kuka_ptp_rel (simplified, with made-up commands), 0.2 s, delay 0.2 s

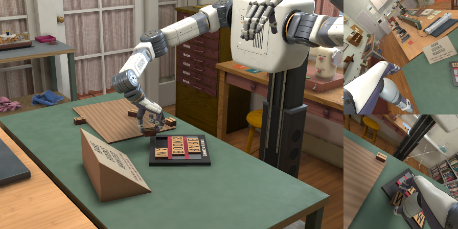R joints 72 15 -86 54 104 -99 -125, 545 -98 71, 5 -2 -100, -96 26 -5, 40, tips 15 19 125, 24 74 125, 7 74 125, -10 41 59, -21 40 53. L joints 115 70 -72 108 88 -98 37, 478 347 500, 0 0 -100, -100 0 0, 96, tips 15 12 123, 21 -106 124, 4 -106 125, -13 -107 122, -28 -104 102. Torso joints 799. Base. Camera 1408 1172 744, -56 -74 -37, -80 60 1

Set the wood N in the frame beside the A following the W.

R: PTP_REL {A1 -0.68, A2 -1.48, A3 0.87, A4 0.17, A5 -0.54, A6 3.15, A7 6.83}
R: GRIP(25.2)
